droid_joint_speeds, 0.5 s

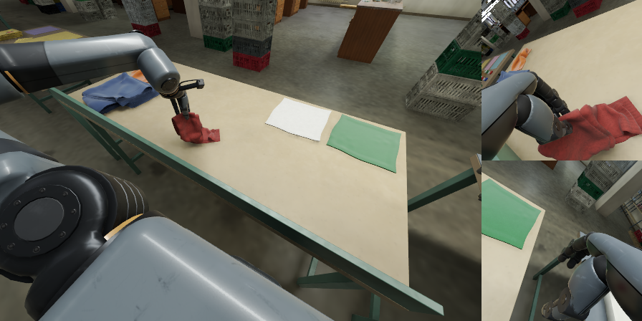R joints 108 108 -102 111 -98 62 -133, 529 -365 1000, 0 0 -100, 94 -33 0, 70, tips 17 4 123, 27 90 125, 6 90 124, -16 90 121. L joints 103 119 -107 116 -111 65 -113, 473 458 939, 0 0 -100, -72 -69 -1, 5, tips 17 -34 124, 24 -56 125, 6 -55 125, -13 -49 121. Torso joints 560. Base. Head 28 52. Camera 117 35 1308, 54 29 -79, 47 -88 0

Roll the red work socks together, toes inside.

[0.00, 0.00, 0.00, 0.00, 0.00, 0.00, 0.00, 0.27, 0.000, 0.000, 0.000, 0.000, 0.000, 0.000, 0.000, 0.000, 0.000, 0.000, 0.000, 0.000, -0.08, -0.51, 0.04, -0.48, 0.05, 0.10, 0.31, 0.99, 0.000, 0.000, 0.000, 0.000, 0.000, 0.000, 0.000, 0.000, 0.000, 0.000, 0.000, 0.000, 0.000, 0.000, 0.000, 0.000, 0.00, 0.00]
